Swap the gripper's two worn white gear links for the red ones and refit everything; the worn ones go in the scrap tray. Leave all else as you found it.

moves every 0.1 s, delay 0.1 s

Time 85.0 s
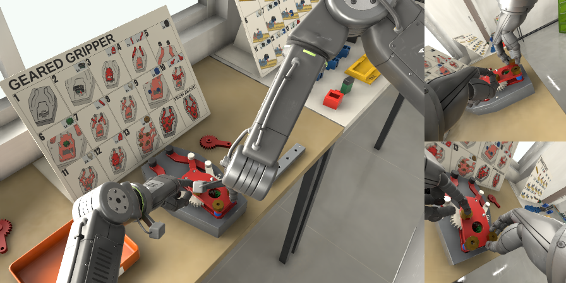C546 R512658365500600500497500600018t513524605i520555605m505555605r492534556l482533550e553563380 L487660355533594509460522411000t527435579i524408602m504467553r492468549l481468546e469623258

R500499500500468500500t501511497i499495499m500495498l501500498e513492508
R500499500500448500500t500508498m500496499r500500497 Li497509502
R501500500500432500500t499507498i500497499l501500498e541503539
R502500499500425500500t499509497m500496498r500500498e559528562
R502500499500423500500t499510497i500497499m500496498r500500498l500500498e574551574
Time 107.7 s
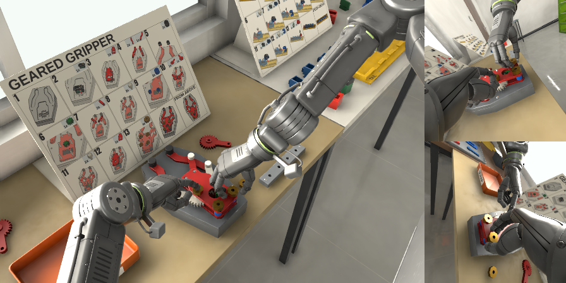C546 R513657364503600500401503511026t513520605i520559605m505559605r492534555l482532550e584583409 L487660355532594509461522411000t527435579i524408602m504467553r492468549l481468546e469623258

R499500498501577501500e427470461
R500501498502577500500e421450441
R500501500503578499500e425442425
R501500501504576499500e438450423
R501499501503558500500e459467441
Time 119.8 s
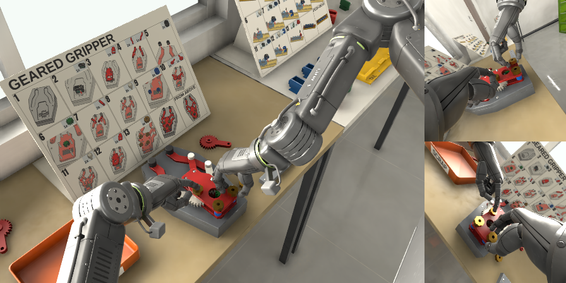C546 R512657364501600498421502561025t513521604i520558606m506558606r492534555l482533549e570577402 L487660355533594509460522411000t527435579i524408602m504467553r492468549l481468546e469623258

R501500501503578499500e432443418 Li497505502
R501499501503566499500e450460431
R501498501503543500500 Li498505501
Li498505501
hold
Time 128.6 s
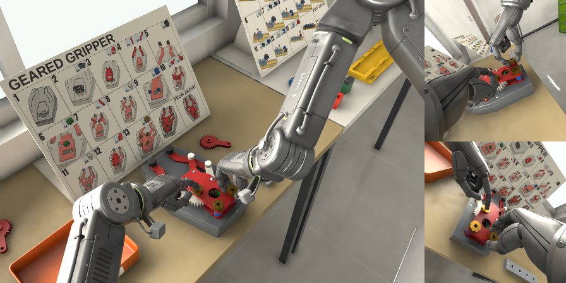C546 R512657364502600499418502557015t512526604i520552605m505555605r492534548l482534543e571568398 L487660355532594509460522411000t527435579i524408602m504467553r492468549l481468546e469623258

R502500502500425502500m500493498r499501499e572554545
R501500502499428502500e551529524
R500500502499436502500
R499499501498445503500e511496501
R497499501498452503500e506514505
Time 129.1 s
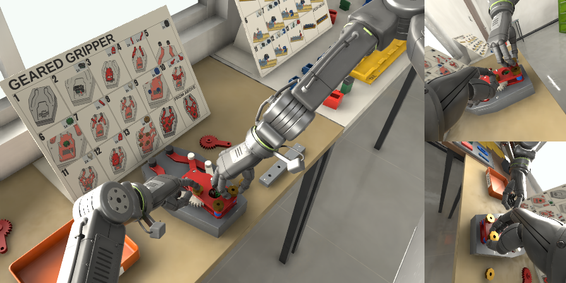C546 R513657364503600501406503465015t513526604i520553605m505555605r491535548l482535543e589579409 L487660355533594509460522411000t527435579i524408602m504467553r492468549l481468546e469623258

R497499501499450502500e506542511
R498499501499442501500
R500499501498434500500 Li498508503
R500499500497427500500t496510497m501495498r500501499
R499498499496428500500e456522490
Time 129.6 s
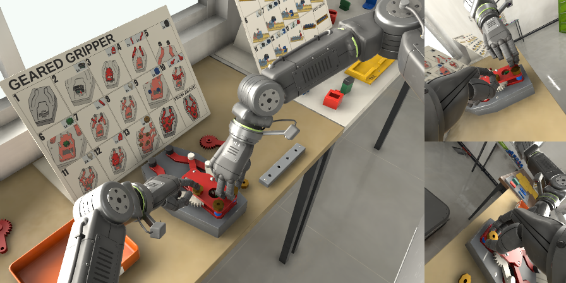C546 R513657365501600503470503405015t514527604i520554605m505555605r491536547l482535543e586594411 L487660355532594509461522411000t527435579i524408602m504467553r492468549l481468546e469623258

R499497498497436500500e453510486
R499496498498446500500e457495484 Li498507502
R499496498499456499500e462486483
R499495498499467499500e468483484
Re480487489
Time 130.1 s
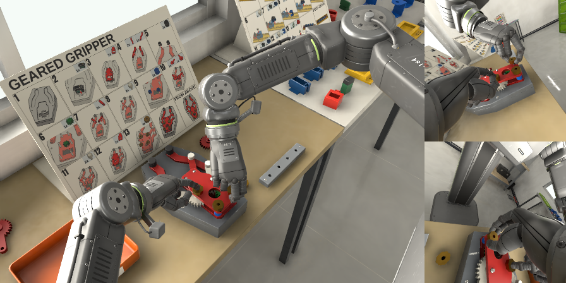C546 R512656365500600500536500407015t512526604i520553605m506555606r491536547l482535543e570594405 L486660355533594509461522411000t527435579i525408602m504467553r492468549l481468546e469623258

Rt499507498 Li497507502
R501499500500497500500t500505499i500498500m500494498
hold
Rt500506498
R501499499
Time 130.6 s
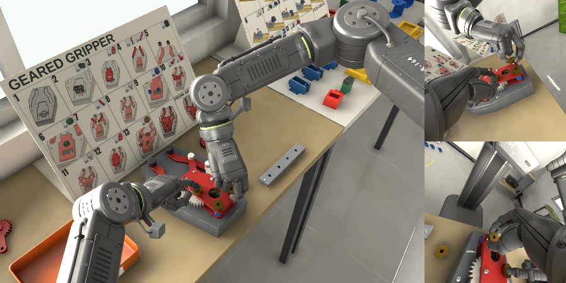C546 R512656365500600500541500409016t511525604i520553605m506555606r491536547l482535543e568592404 L487660355533594509461522411000t527435579i524408602m504467553r492468549l481468546e469623258

R501494499500503500500e499493499
R501488500500507500500
R501485504500517500500
R501486509500528500500t501507498i499499499
R501490515500537500500e532492512
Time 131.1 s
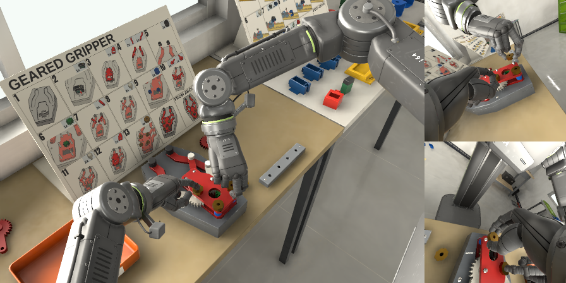C546 R512651366500600500522500402016t512525604i520553605m506555606r491536547l482535543e572589405 L487660355533594509460522411000t527435579i524408602m504467553r492468549l481468546e469623258

R501494519500541500500e535492512
R502496521500542500500t501508498i499498499m499494498e537493511
R502497522500542500500t501509498i499497499m499493498e536493509
R502497522500542500500t501510497i499496499e536492507
R502498522500542500500e535494506
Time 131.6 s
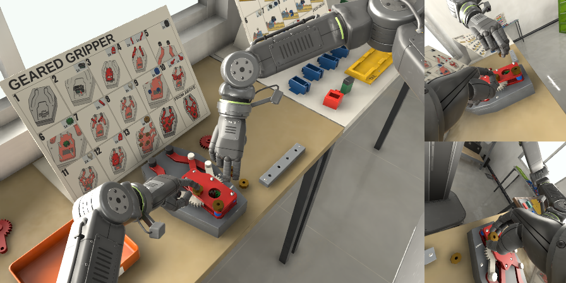C546 R513650374501600501469501405015t513526604i520553604m505555606r491536547l482535543e586585410 L487660355533594509461522411000t527435579i524408602m504467553r492468549l481468546e469623258

R501501521500541501500m500493497
R501505521500541501500e529499504
R501508520500541501500e526502503
R502509519500541500500e524506503
R502510518500540500500e521509503
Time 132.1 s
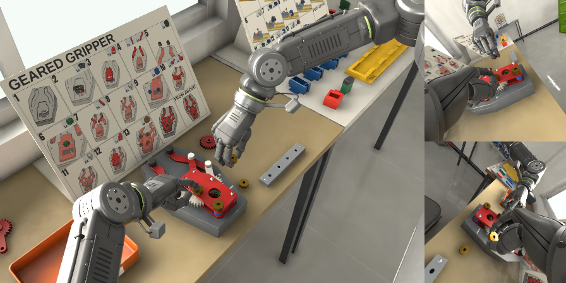C546 R513653383501600501419501442015t513526604i520553605m505554605r491536547l482535543e598585412 L487660355533594509461522411000t527435579i524408602m504467553r492468549l481468546e469623258

R502510517500540500500e518513503
R501512516500541501500e515515503
R501514516500541501500
R500515514500542501500
R500517512501542501500
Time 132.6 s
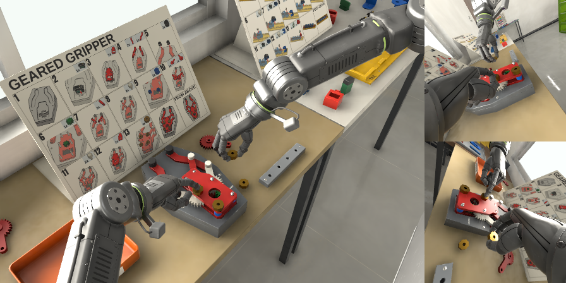C546 R513658390501600500401501488015t513526604i520553605m505554605r491536547l482535543e604590413 L487660355533594509461522411000t527435579i524408602m504467553r492468549l481468546e469623258

R500518509501542500500
R500519507501542501500t499510497
R500521504501543501500
R500522501501542501500e473514500
R500522500501536500500
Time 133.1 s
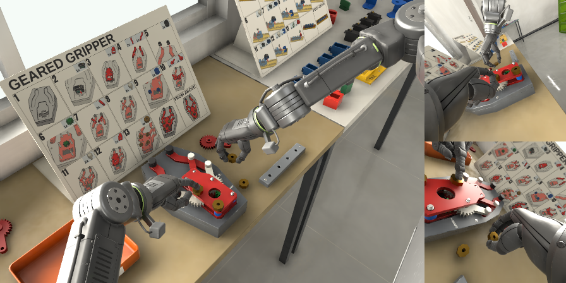C546 R513666392500600500411500545015t512526604i520553605m505555605r491536547l482535543e599596413 L487660355532594509461522411000t527435579i524408602m504467553r492468549l481468546e469623258

R500521499501528500500
R500519500501518500500
R501516499t499508498i500498500m500494498
R501511500t499506499m500495498
hold
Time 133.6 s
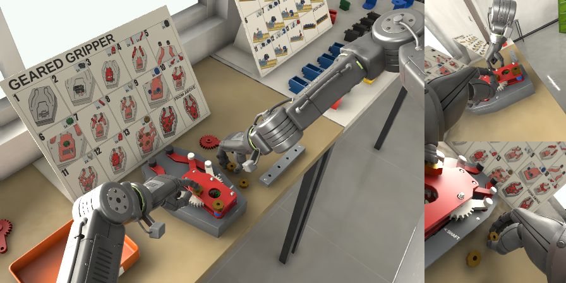C546 R513673393500600500425500567016t512525604i520553605m505555605r491536547l482535543e592600413 L487660355533594509460522411000t527435579i524408602m504467553r492468549l481468546e469623258

hold
Rt500507498i500499499
hold
hold
Rt500504499m500497499
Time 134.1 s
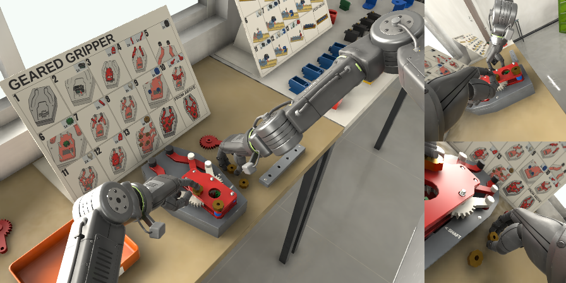C546 R513674393500600501425500567016t512525604i520553604m505555605r491536547l482535543e592601413 L487660355533594509461522411000t527435579i524408602m504467553r492468549l481468546e469623258

Rt500501500i500500501m500499500
Rt500499500i500501500m500501500
Rt500498500i500502500m500502500
Rt500498500i500502500m500503500
Rt500497500i500503500m500503500 Li497507503
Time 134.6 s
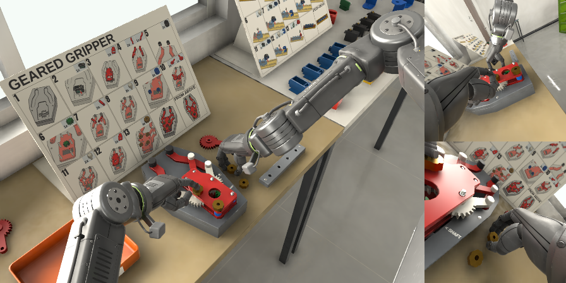C546 R513674393500600501425500567020t512523604i520555605m505557605r491536547l482535543e592601412 L487660355533594509461522411000t527435579i524408602m504467553r492468549l481468546e469623258

Rt500496500i500503500m500504500
Rt500496500i500502500
Rm500501500
Rt500498500
R500498500
R500493499t500499500 Li497507502
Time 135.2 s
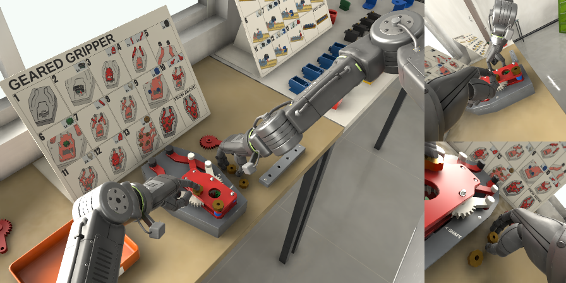C546 R513674392500600501425500567027t512519604i520557605m505560605r491536547l482535543e592601412 L487660355533594509461522411000t527435579i524408602m504467553r492468549l481468546e469623258

R500484499500501500500t500501500r500500501l500500501
R500473499500504500500t501501500i500501500r500499504l500498502
R500465497500508500500r500499503l500499502 Li497505501
R498460491500511500500r500499505l501499504e490474497
R496460483500513500500i500501500r500500503l500500503e477464492 Li497506502
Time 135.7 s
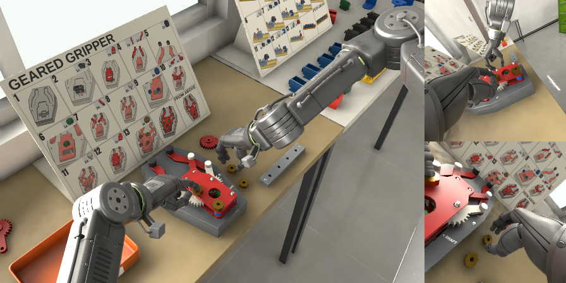C546 R513664392500600500430500572027t512520604i520558605m505560605r491535551l482534546e592596412 L487660355533594509460522411000t527435579i524408602m504467553r492468549l481468546e469623258

R494463474500514499500r500500503e466456487 Li497506502
R493469468500515499500l500500501e460455482
R492474463500514499500l500500501e455455476
R491481459500515500500r500500501e451457470
R490488454500515500500l500500501e446459462
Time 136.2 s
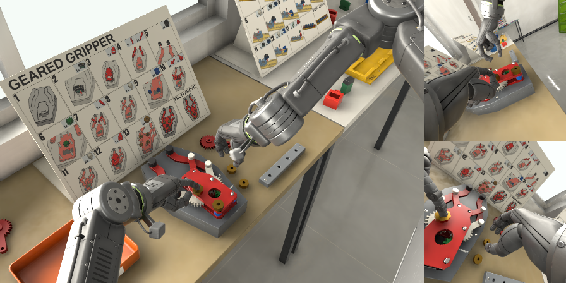C546 R511652381500600500444500583027t512520604i520559605m505560605r491535554l481534548e577579405 L487660355533594509460522411000t527435579i524407602m504467553r492468549l481468546e469623258

R489494450500516500500e442462453
R488498446501517499500r500499501l501500501e440464444
R488501449500515499500e447470442
R491504460500512500500e460480452
R495506474500508500500l500499500e475490468
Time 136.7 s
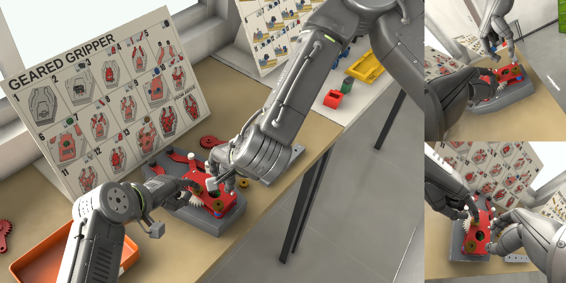C546 R506650361500600501463500593027t512520604i520559605m505560605r491534555l482534550e555565385 L486660355533594509460522411000t527435579i524407602m504467553r492468549l481468546e469623258

hold
Li498508503
hold
hold
R500506501e497498496
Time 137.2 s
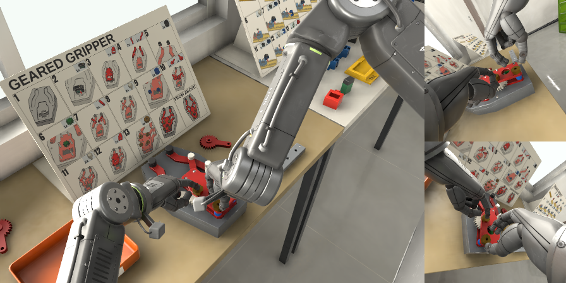C546 R505652356500600501468500595027t512520604i520559605m505560605r491534555l482533550e552564380 L486660355533594509460522411000t527435579i524407602m504467553r492468549l481468546e469623258

R499512501499499500500e494497491
R499516501e492500491
R500515500
R501510500 Li497508502
hold
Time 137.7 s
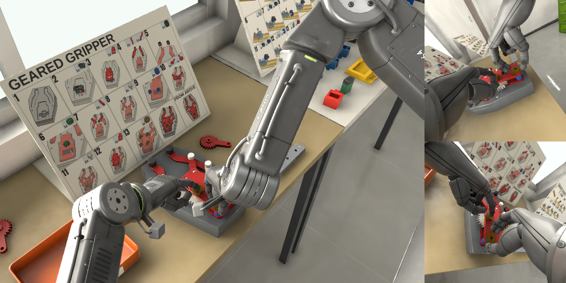C546 R505657356501600500467500595027t512520604i520559605m505560605r491534555l482533550e550564378 L486660355533594509461522411000t527435579i524407602m504467553r492468549l481468546e469623258

R501502500
hold
hold
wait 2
R501500500500499501500t500504500i499496500m501495500 Li497508503
R501500500500497501500
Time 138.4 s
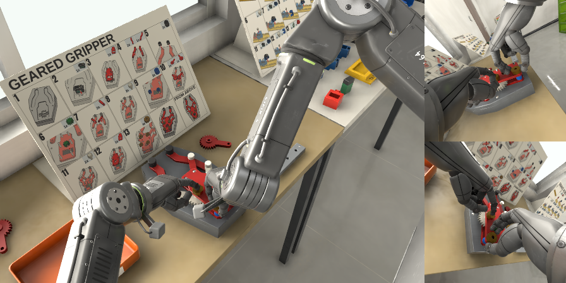C546 R505658356500600500467500594025t512520604i520558605m505559605r491534555l482533550e550565378 L487660355533594509460522411000t527435579i524407602m504467553r492468549l481468546e469623258

R501500500500493500500m500495500
R501499500500487500500m500499500
R501500501500469500500t500503499m500498499e516501519
R500500501500451500500t501505499i500498500m500497499r500500498l501501498e529504533
R501500500500437500500i500499500e543516551
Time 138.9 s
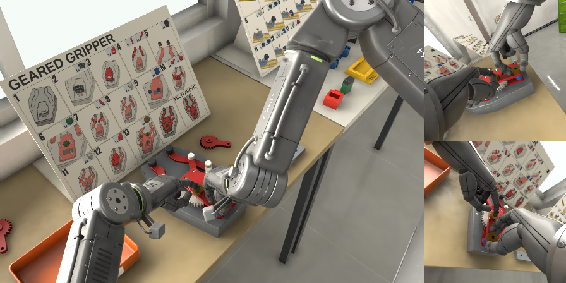C546 R505658356500600500442501581019t513523604i519555605m506554605r491534555l482533549e554565383 L486660355533594509460522411000t527435579i524407602m504467553r492468549l481468546e469623258

R502499500500430501500t499506499i500499500r500500497l501500498e555532561 Li497509503
R502499500500428501500t498507498i500499499m500498499l500500498e561541562
R502500501500428501500t497507498i500498499m500497498r500500498e559539551
R501500502500432501500t497508498i500497499m500495498r500500498l500500498e547527534
R501500501499437501500m500494498r500500498 Li497508502
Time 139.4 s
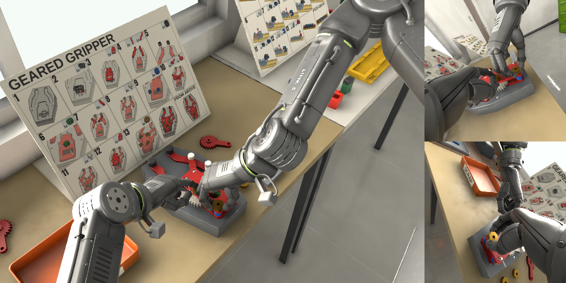C546 R505658356503600501400503498016t515526604i520554604m505555605r492534551l482533546e574577403 L487660355532594509460522411000t527435579i524408602m504467553r492468549l481468546e469623258

R500499501498444502500r500500498l500501498e509486498
R498498502498452503500t497507498i499496499m500493498r500500498
R497498502499458503500t496507498i499495499m500494499r500501498l500501498
R497499502499462503500i499496499m500493498
R498499501499457501500
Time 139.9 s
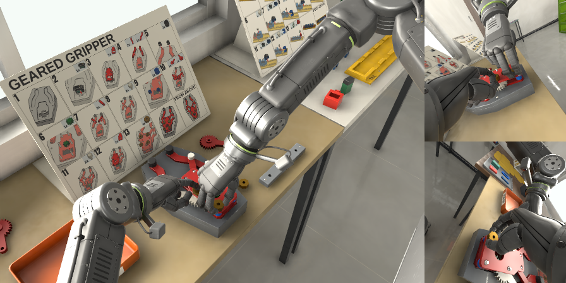C546 R505658356501600502423502436015t515526604i520553604m506554605r492534548l482535543e578578405 L487660355532594509460522411000t527435579i523407602m504467553r492468549l481468546e469623258

R499500501499446500500e493555510
R499499501499436500500t495509497m499495498r500501499
R499499500498430500500e465536490 Li498508503
R499499500498427500500
R499500499498427500500t494507497i500496499m500493497r500501499e445505471
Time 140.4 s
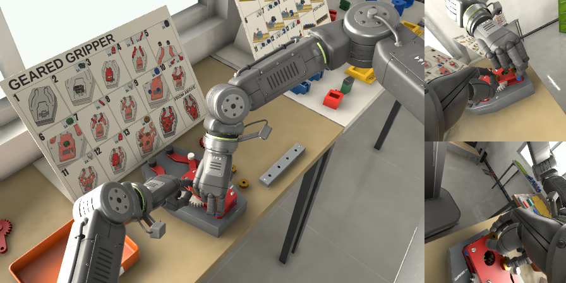C546 R505658357500600502497502400015t514527604i519554605m505555605r492535547l482535543e570595405 L487660355532594509461522411000t527435579i524408602m504467553r492468549l481468546e469623258

R499499499498439499500e451492470 Li498508502
R499499499499460499500
hold
R499499499
hold
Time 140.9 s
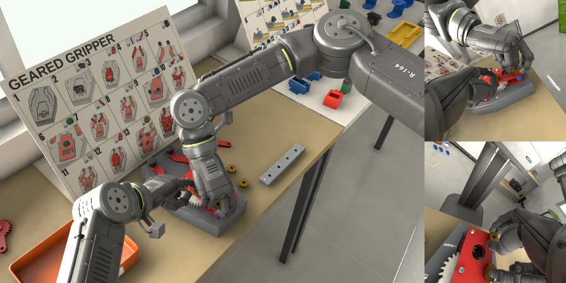C546 R505658357500600500549500413015t512526603i520553604m505555605r492536547l482535543e558593398 L487660355533594509461522411000t527435579i524408602m504467553r492468549l481468546e469623258

hold
R499499499500502500500t498506499i500498500m500495499
R499499498500504500500t499502500i500499500m500498500
R499499498500507500500t500499500i500501500m500501500
R499499498500513500500i500501500
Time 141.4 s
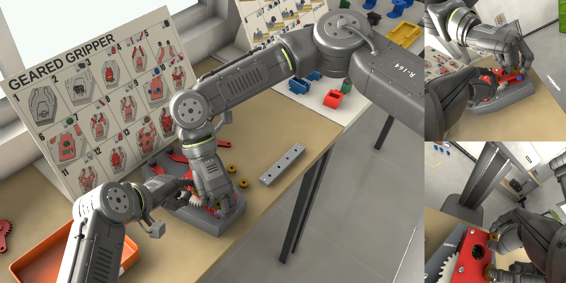C546 R505658357500600500546500411018t513524604i520554605m506556606r492536547l482535543e558593398 L487660355533594509461522411000t527435579i524408602m504467553r492468549l481468546e469623258

R499499499500532500500t499498500i500502500m500502500e519494512
R500499499500551500500m500501500 Li498507503
R501498500500566500500e542482521
R501498500499573501500e544472517 Li497508503
R501498500499576501500e538461509 Li497507502
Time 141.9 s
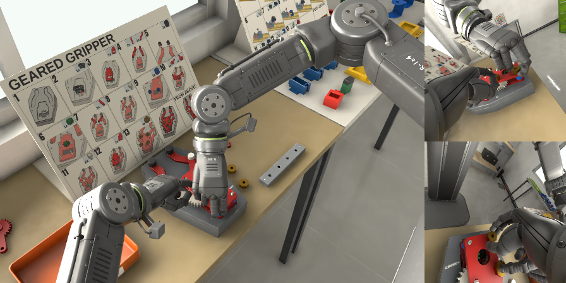C546 R505658357501600502483502401021t512523604i520556605m506557606r492536547l482535543e570588404 L486660355533594509461522411000t527435579i525408602m504467553r492468549l481468546e469623258

R500498498498573502500
R501497497498558502500
R501497497497540502500 Li497507502
R501498500498527501500m500501500e486453469
R502499500499520500500t501502499e489470477
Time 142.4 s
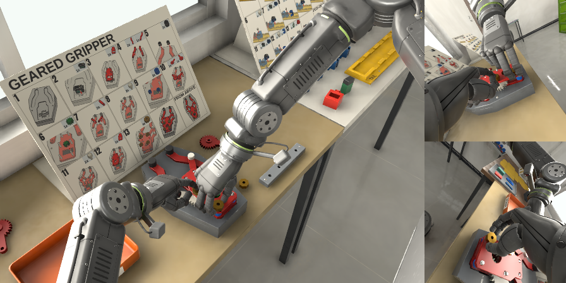C546 R505657356500600500420500441023t511521604i520556605m506557606r492536547l482535543e573566398 L487660355533594509460522411000t527435579i524408602m504467553r492468549l481468546e469623258

R502499499500518499500t502503499e496488491
R502499498500517499500e507510510
R500499499500518500500
R499500500500518501500t501502500
R499500500500526501500t500501500e512542524
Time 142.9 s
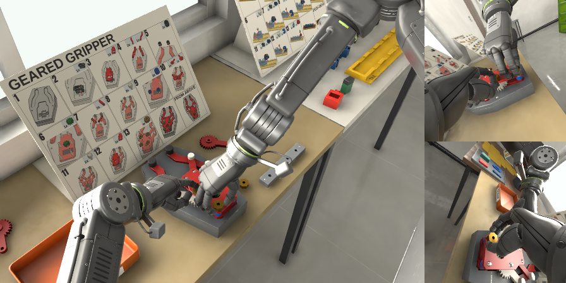C546 R505657356501600500408501462021t513523603i520556605m506558606r492536547l482535543e575568400 L487660355532594509460522411000t527435579i524408602m504467553r492468549l481468546e469623258

R500500500500543500500 Li498508502
R500500500500559500500
R499499501501571501500e469525495
R499499499501575501500t500501500e449499473
R500499498501576501500e437471450 Li497508503
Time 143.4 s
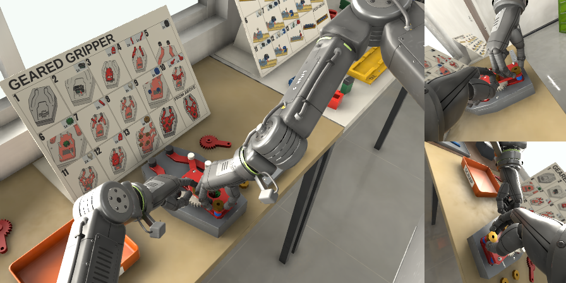C546 R505658356501600499407502536022t512523604i520556605m506558605r492536547l482535543e569580402 L487660356532594509461522411000t527435579i524408602m504467553r492468549l481468546e469623258

R500499498502576500500e435454432
R501499500503576500500e441451420
R501499501503566500500e455463430 Li497508503
R501499501502544500500
R501499500t500499500r500500501l500500501
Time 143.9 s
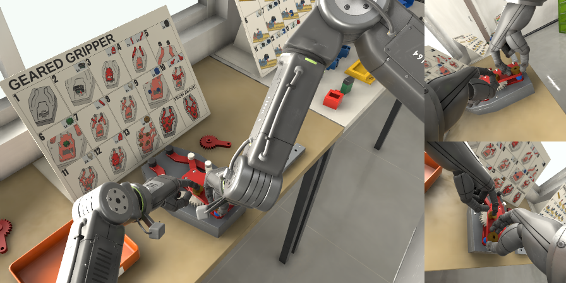C546 R505658356499600499475500597021t512523604i520556605m506558605r492536547l482535543e549565377 L486660355533594509460522411000t527435579i524407602m504467553r492468549l481468546e469623258

Ri500501500
hold
Rt500499500r500500501l501499502 Li497508502
Rt500500501i500499501m500497500r500498508l501498506
R501500500500499500500t500502501i500497501m500495500
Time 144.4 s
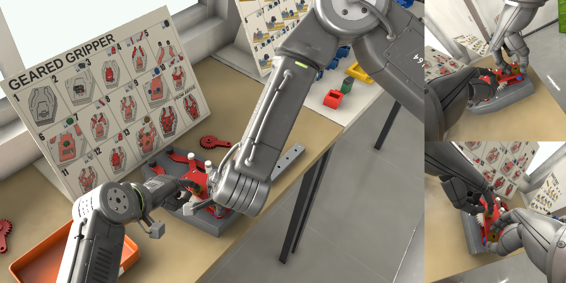C546 R505658356500600500481500598022t512522604i520556605m506557606r492534552l482533548e548565375 L487660355533594509460522411000t527435579i524408602m504467553r492468549l481468546e469623258

R501500500500497500500t500503501
R501500500500493500500t501502499i499499499m499498499r500500501
R501500500500488500500t501506498i499498498m499497498r500500498l500501499
R501500500500470500500t501508497i499496498m499495497l500500498
R501499500500451500500m500495498r500500497e525499528
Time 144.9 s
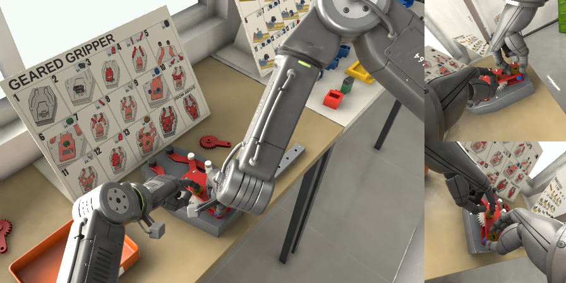C546 R505658356500600500468500595017t513525604i520554605m505555605r492534554l482533548e549564377 L487660355533594509460522411000t527435579i524407602m504467553r492468549l481468546e469623258

R501499500500435500500t500509498i500495499m500495498l501500498e539508547
R501499500500428500500r500500498l501501498e552525563
R502499500500425501500t498509498m500495499r500500498e560536566
R502500501500424501500r500500498l500500498e563541560
R502500502500425501500e557536546
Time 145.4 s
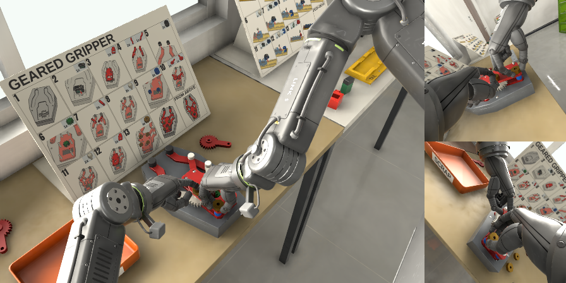C546 R505658356502600500402502519014t514526604i520552604m505554605r492534550l483533545e567572398 L487660355532594509460522411000t527435579i524408602m504467553r492468549l481468546e469623258

R502501501499426501500t497509497m500494498r500500498l500500498
R501500501498436502500e515486501 Li498509503
R499499502498449503500e503484495
R497498502498460503500m501494499r499501499l500501499
R496499502499465502500
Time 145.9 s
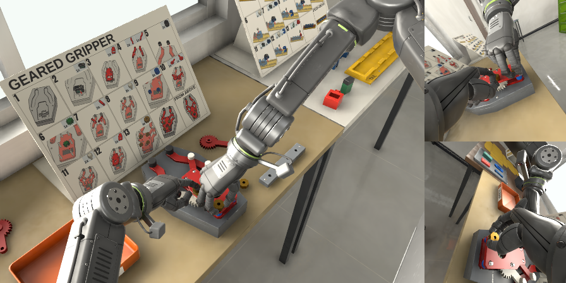C546 R506658356501600501418502443014t514526604i520552604m505554605r492534548l482534543e576573403 L487660355532594509461522411000t527435579i524407602m504467553r492468549l481468546e469623258

R497499502499461501500
R498500502499449500500e497559514
R499500501499438500500t495510497r500501499l500501499
R499500501498429500500e470542494
R499500500497426500500
